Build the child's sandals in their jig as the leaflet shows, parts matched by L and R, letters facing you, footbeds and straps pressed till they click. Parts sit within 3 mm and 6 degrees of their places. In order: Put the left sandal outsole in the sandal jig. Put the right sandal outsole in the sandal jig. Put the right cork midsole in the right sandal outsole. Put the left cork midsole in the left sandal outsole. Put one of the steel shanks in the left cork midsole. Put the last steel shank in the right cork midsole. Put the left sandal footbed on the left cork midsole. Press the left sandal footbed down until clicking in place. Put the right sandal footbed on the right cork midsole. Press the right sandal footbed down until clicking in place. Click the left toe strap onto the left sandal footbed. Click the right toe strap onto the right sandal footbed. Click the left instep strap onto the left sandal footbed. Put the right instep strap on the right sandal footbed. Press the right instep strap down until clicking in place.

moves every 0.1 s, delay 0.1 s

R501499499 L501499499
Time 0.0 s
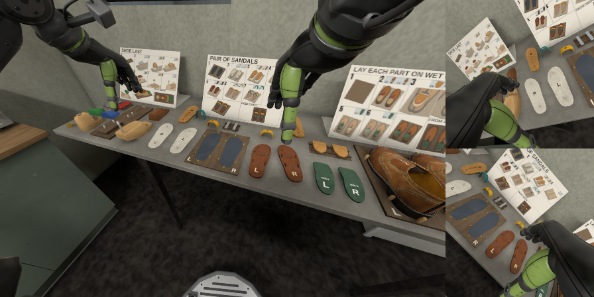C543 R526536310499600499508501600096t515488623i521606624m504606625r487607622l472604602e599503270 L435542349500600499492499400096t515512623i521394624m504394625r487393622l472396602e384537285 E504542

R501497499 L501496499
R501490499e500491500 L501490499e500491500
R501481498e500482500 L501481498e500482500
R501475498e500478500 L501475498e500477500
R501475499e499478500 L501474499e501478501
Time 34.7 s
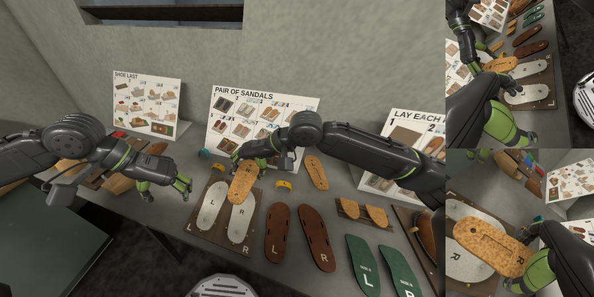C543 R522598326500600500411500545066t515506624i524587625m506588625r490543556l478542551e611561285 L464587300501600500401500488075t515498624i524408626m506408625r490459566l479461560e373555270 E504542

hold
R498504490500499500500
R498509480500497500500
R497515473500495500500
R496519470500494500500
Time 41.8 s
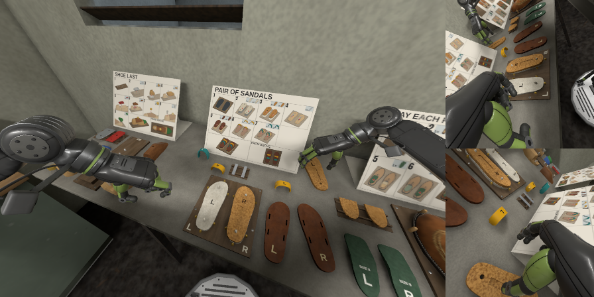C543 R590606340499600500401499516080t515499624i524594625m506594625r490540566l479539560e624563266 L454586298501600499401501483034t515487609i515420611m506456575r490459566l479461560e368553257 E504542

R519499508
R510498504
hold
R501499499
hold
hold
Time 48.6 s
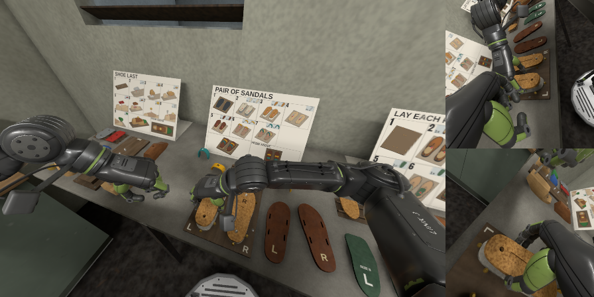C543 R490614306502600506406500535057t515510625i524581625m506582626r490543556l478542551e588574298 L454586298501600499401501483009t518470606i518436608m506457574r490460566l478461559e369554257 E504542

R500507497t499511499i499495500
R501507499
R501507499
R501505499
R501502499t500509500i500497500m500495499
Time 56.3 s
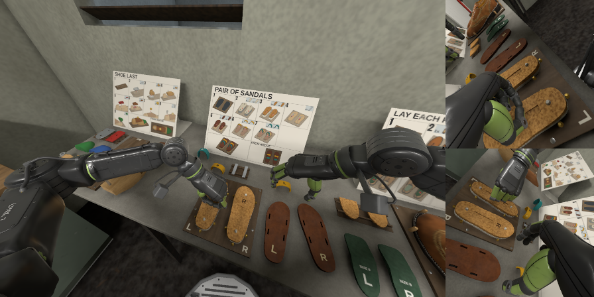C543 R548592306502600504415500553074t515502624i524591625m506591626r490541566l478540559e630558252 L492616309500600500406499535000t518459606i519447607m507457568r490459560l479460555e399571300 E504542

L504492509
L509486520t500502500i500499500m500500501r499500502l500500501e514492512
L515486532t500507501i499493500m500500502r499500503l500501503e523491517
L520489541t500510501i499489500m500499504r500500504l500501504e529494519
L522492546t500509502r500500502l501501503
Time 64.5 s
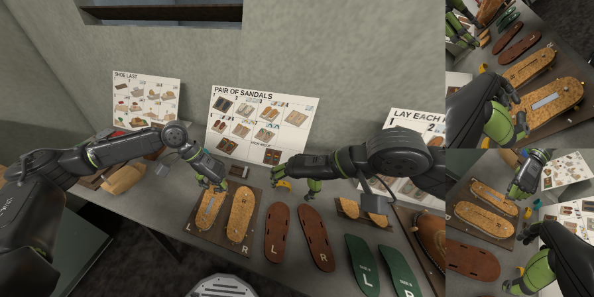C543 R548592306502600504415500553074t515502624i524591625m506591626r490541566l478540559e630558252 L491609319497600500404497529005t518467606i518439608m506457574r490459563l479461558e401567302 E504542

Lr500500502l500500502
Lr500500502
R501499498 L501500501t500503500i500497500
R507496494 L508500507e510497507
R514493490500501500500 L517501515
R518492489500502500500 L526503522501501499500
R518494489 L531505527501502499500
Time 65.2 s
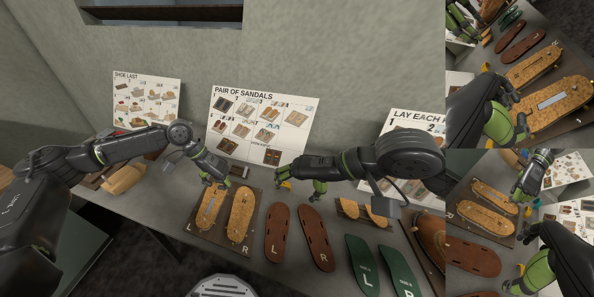C543 R552591304502600504416500553074t515502624i524591625m506591626r490541566l478540559e632557247 L495610322497600500404497529009t518470606i518436608m506457574r490460566l479461559e405567305 E504542

R513496491 L533505529500502499500
R507497494 L533506529500502499500
L532507529501502498500
R499499499 L531507529501502498500
L526506525
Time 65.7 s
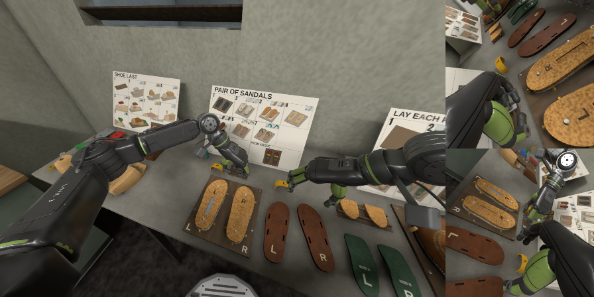C543 R558589300502600503416500554074t515502624i524591625m506591626r490541566l478540559e633555239 L512613338499600499405499533009t518470606i518436608m506457574r490460566l479461559e426570313 E504542

L521504519e531497505
L513502512
L506500506
hold
L499499500
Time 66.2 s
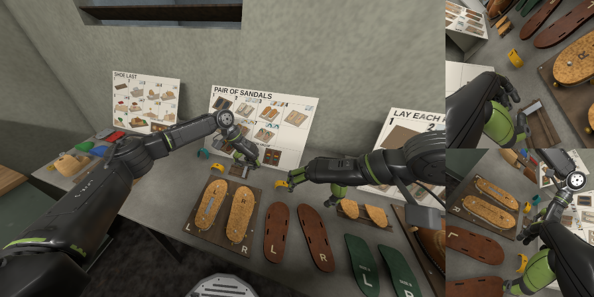C543 R557589300502600503416500554074t515502624i524591625m506591626r490541566l478540559e633555239 L523616347500600499406500534009t518470606i518436608m506457574r490460566l479461559e441569316 E504542

hold
hold
L500506499
L499513499
L499515499
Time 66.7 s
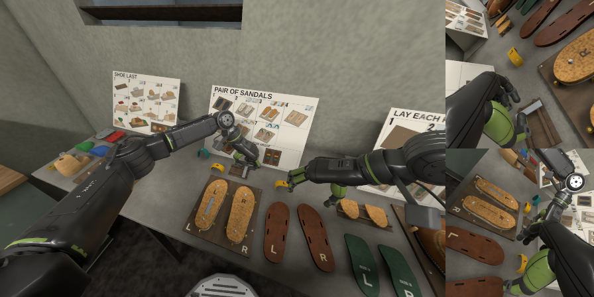C543 R557589300502600503416500554074t515502624i524591625m506591626r490541566l478540559e633555239 L523618348500600499406500534009t518470606i518436608m506457574r490460566l479461559e441570316 E504542

L499512499
L499508499
L499505499t500495500i500505500
hold
Li500505500
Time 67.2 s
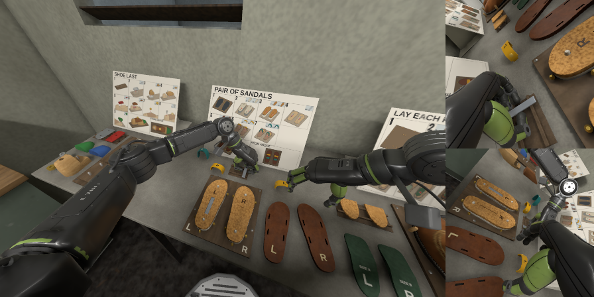C543 R557589300502600503416500554074t515502624i524591625m506591626r490541566l478540559e633555239 L523624348500600499406500534006t518468607i518438608m506457574r490460566l479461559e442573315 E504542

Lt500498500i501505500
Li501505500
L498498499t500503499i500501499
Lt500500498i500502497m500500499r500500499l500499499
Lt500498498m500500497r500500497l501500497
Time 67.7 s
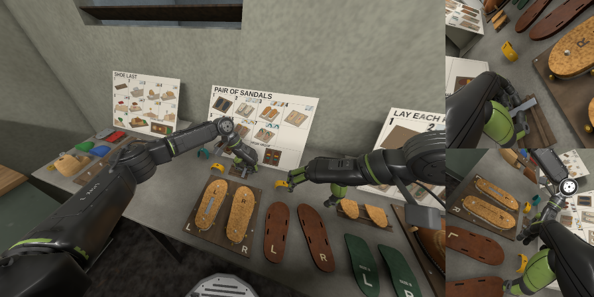C543 R557589300502600503416500554074t515502624i524591625m506591626r490541566l478540559e633555239 L523623348500600500406500534002t517467606i519443608m506457574r490460566l479461559e442573315 E504542

Lt501496499i501504499
L499498499m500500497r500500497l501499497
L500493499m500500497r500500497l501499497
L499488496t500496499i500503499m500500497
L496482482i500503499m500500497r500500497l500500498
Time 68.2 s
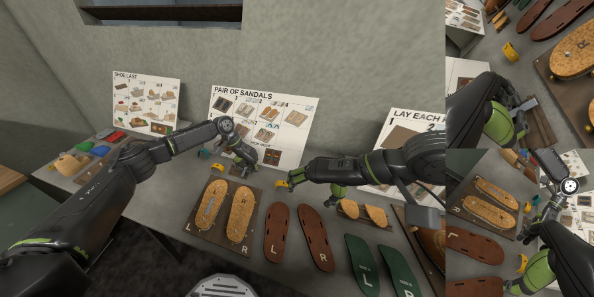C543 R557589300502600503416500554074t515502624i524591625m506591626r490541566l478540559e633555239 L523622348500600500406500534000t518466606i519445607m506457569r490459561l479460555e442573315 E504542

L492480467500499500500i500503499m500500497l500499498e473491499
L490483457e469492497
L490489454500499500500t500495497m500499498r500499498l500499499e472498495
L490495453499499499500e474500494
L491498453499499499500
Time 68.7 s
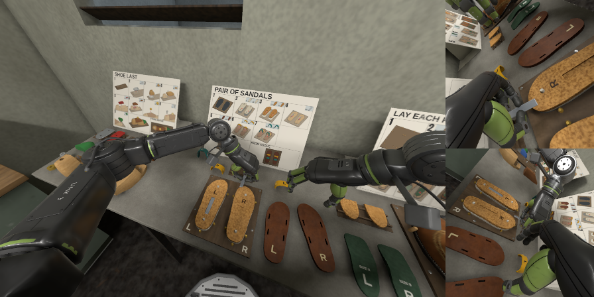C543 R558589300502600504416500554074t515502624i524591625m506591626r490541566l478540559e633555239 L519614329500600501405500532000t517466607i519445607m506456565r490459558l479459553e429570314 E504542

L491500453499499500500
L490502454
L491504461
L493505470
L496505481
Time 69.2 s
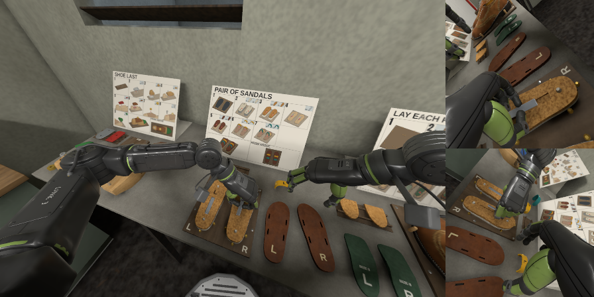C543 R558589300502600503416500554074t515502624i524591625m506591626r490541566l478540559e633555239 L515616306500600500405500531000t517466607i519445607m506456565r490459558l479459552e418571311 E504542

L497504490
hold
hold
hold
L500500499500499500500
L501501500
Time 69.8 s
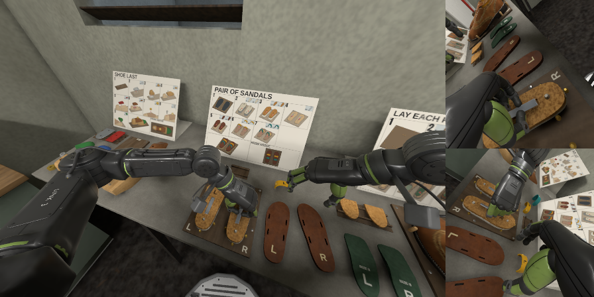C543 R558589300502600503416500554074t515502624i524591625m506591626r490541566l478540559e633555239 L514617302500600500405500531000t517466607i519445607m506456565r490459558l479459552e417572310 E504542

L500502499500499500500e500498501
L499503499
L499502499
L499502498
hold
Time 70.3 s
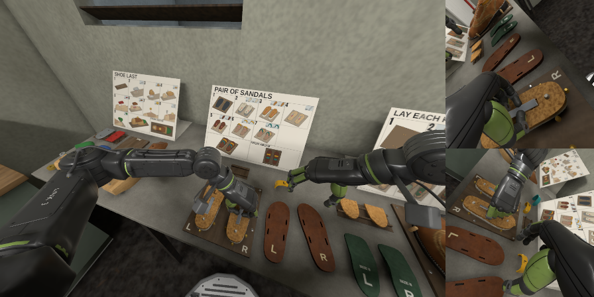C543 R558589300502600503416500554074t515502624i524591625m506591626r490541566l478540559e633555239 L514618302499600500404500529000t517466607i519445607m506456565r490459558l479459552e417571310 E504542

Lt501496498i500502500r500499500
L498500499t500499499i500501500
Lt500501500i500499500r500501500
Lt500504501i500497500r500501500
L499500499t500504501i500497500
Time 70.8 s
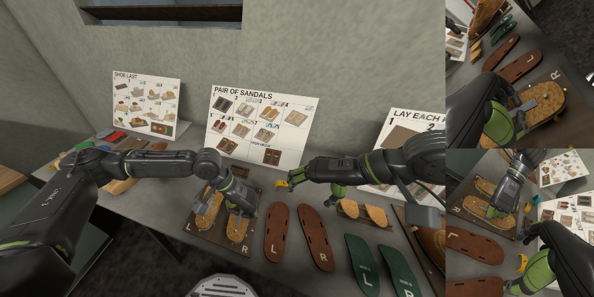C543 R558589300502600503416500554074t515502624i524591625m506591626r490541566l478540559e633555239 L514619302499600500404500529001t517466607i519445607m506456565r490458558l479459552e417572310 E504542

Lt500503500
hold
L496500500t500502500
L494499501i499499500
L493499501t500502501
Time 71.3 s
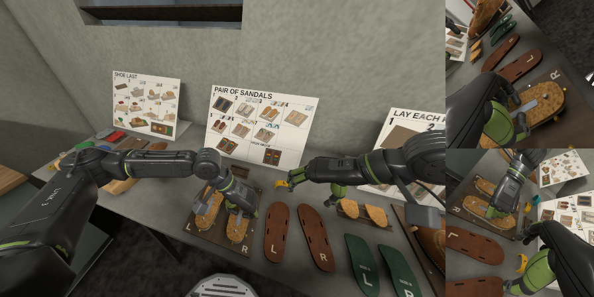C543 R558589300502600503416500554074t515502624i524591625m506591626r490541566l478540559e633555239 L514619302499600500404500529006t517469606i519442607m506456565r490459558l479459552e417572310 E504542

L494499501t500501501
L496499500
hold
hold
L499492499
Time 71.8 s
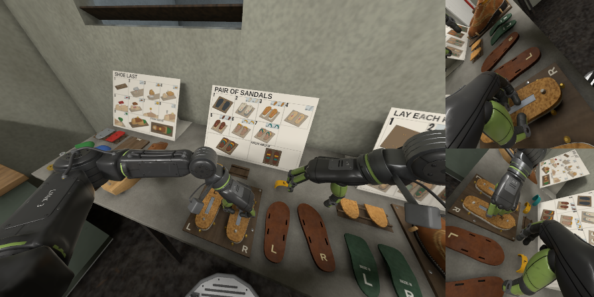C543 R558589300502600503416500554074t515502624i524591625m506591626r490541566l478540559e633555239 L512619303499600500404500529007t517470607i518441607m506456565r490459558l479459552e415572309 E504542

L499485500t501500500
L502481507t501498499i500498500m500501503r500500502l500501502
L504480514t500497499m500500506r500501504l501502503
L505484515m500500504l500501505
L504491513m500500502r500502503
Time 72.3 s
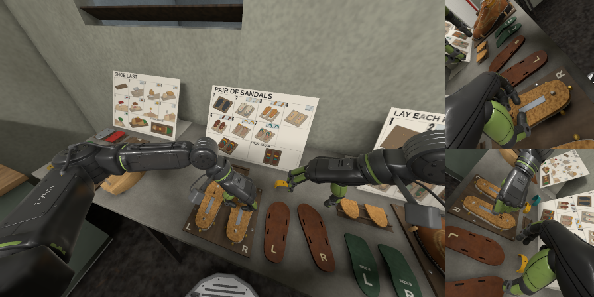C543 R558589300502600503416500554074t515502624i524591625m506591626r490541566l478540559e633555239 L513612306500600500404500529006t518469606i518440607m506456568r490459560l479460554e416568311 E504542

L502496509m500500502r500500502l500500503
L501497505r500500502
Lm500500502r500500502l500500502
Lm500500502r500500502
Lm500500502
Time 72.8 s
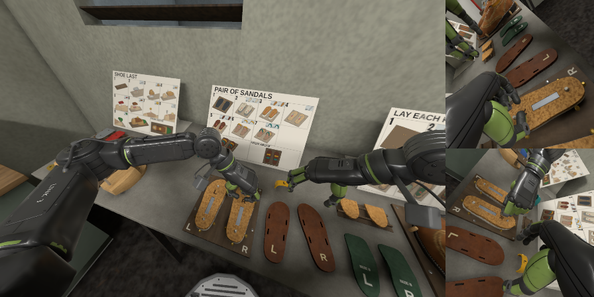C543 R558589300502600503416500554074t515502624i524591625m506591626r490541566l478540559e633555239 L515609310500600500404500529005t517468606i518439607m506456572r491461564l478461559e418567312 E504542

Lm500500502r500499501
Li500499501l501500500
Lt500503505i499495507m500500505
Lt500515514i498482515m499498520
Lt501528518i501466516m498477542
Lt499535512i505464509m500445545
Lt499529504i505478502m501446529
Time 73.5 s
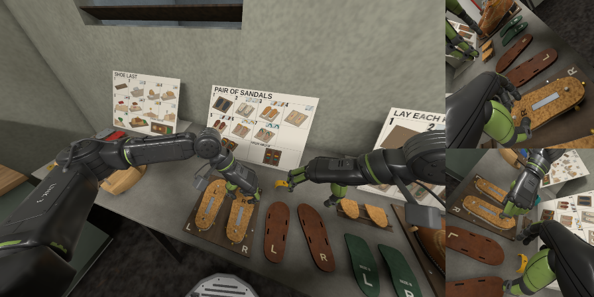C543 R558589300502600503416500554074t515502624i524591625m506591626r490541566l478540559e633555239 L515609310500600500404500529030t518482620i517420623m505454597r491460565l479461560e418567312 E504542

Lt498516499i505490498m502460508
Lt498508498i503496499m501483500
hold
Lm500497500
hold
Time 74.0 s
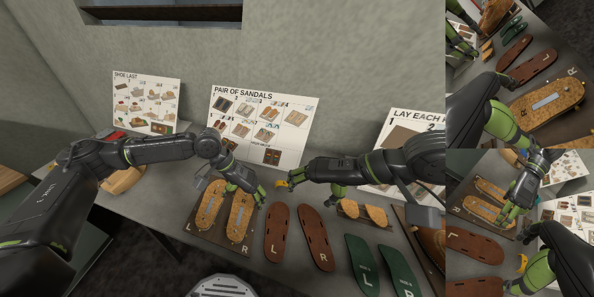C543 R558589300502600503416500554074t515502624i524591625m506591626r490541566l478540559e633555239 L515609310500600500404500529096t515512623i524394624m506395626r491460565l479461560e418567312 E504542

R500499500500501500500 L500498498t500490501i500505501m500505499
R509498503 L507494493i500512501m500512499
R520497507500502500500 L515490487500502500500i500514501m500512500
R531497510499504500500 L525491480500503500500t500494500i500505500m500506500
R536497512499506500500 L532494475500504500500t500497501i500501500e532495509
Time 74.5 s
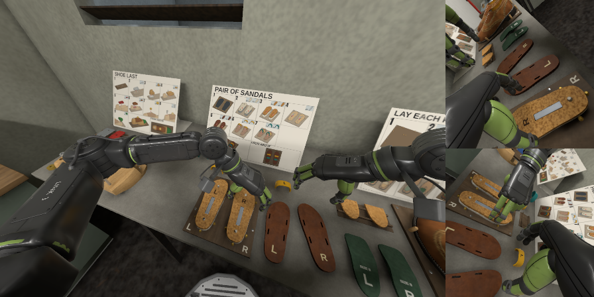C543 R564588303502600503417500556074t515502624i524591625m506591626r490541566l478540559e634555236 L520606306500600499405500531081t515502624i524407626m506405625r491460565l479461560e422566313 E504542

R533498512500505500500 L534499473501505500500t500493501i500501500m500503500l500500499e537497508
R525498509500503500500 L532503474500505499500t500498500i500503500l500501500e535498506
R515498505 L526507477500503499500t500495500i500501500e530503503
R507497503 L519508483500502499500t500493500i500502500m500503500r499500497l500500498
L511508489t500501500i500501500m500501500r499500501l500499500
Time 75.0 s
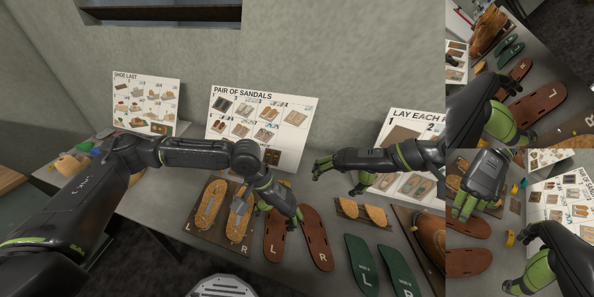C543 R578588308501600502421500562074t515502624i524591625m506591626r490541566l478540559e633554230 L536608294500600500407500538072t515496625i524408626m506409625r491460565l479461560e440565316 E504542

L504506495l500500501
L501503498m500499500r500500502
R499499499
hold
hold
L503507505t500503500i500497500m500497500
